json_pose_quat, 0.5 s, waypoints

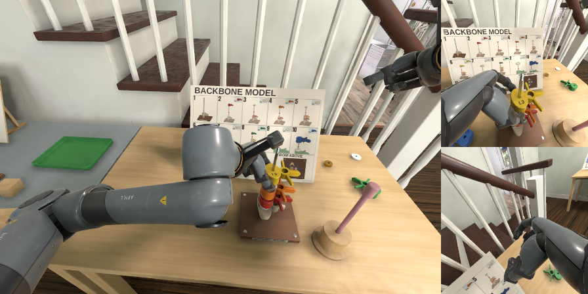R 606 -337 1093, 62 45 -65, 50 -86 -12, 26, tips 17 17 107, 27 75 109, 6 44 75, -13 40 66. L 440 -89 925, -3 -60 -80, -99 -6 8, 25, tips 16 -18 123, 26 -73 125, 6 -45 63, -14 -43 56. Base. Head 3 39. Camera 136 4 1259, 77 4 -63, 5 -100 0
{"right": {"position": [0.606, -0.337, 1.093], "rotation": [0.161, -0.882, -0.213, -0.389], "gripper": 0.026, "thumb": [0.017, 0.017, 0.107], "index": [0.027, 0.075, 0.109], "middle": [0.006, 0.044, 0.075], "ring": [-0.013, 0.040, 0.066]}, "left": {"position": [0.440, -0.089, 0.925], "rotation": [0.243, 0.700, -0.641, 0.199], "gripper": 0.025, "thumb": [0.016, -0.018, 0.123], "index": [0.026, -0.073, 0.125], "middle": [0.006, -0.045, 0.063], "ring": [-0.014, -0.043, 0.056]}, "base": [0.000, 0.000, 0.000], "head": [0.051, 0.685]}

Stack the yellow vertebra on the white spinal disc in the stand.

{"right": {"position": [0.606, -0.336, 1.093]}, "left": {"position": [0.440, -0.090, 0.926], "rotation": [0.243, 0.699, -0.642, 0.199], "gripper": 0.064, "thumb": [0.017, 0.011, 0.122], "index": [0.029, -0.103, 0.124], "middle": [0.006, -0.044, 0.071], "ring": [-0.014, -0.041, 0.065]}}
